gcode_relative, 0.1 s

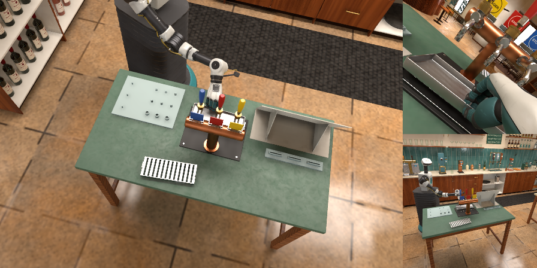R 672 -292 54, 20 -28 -94, 50 -80 34, 0, tips 15 40 124, 21 53 125, 3 52 125, -13 50 122, -28 48 108. Base. Camera 1095 -1120 1552, -23 39 -89, 79 61 6

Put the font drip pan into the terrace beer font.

G91 G1 X-0.4 Y-0.5 Z-2.5
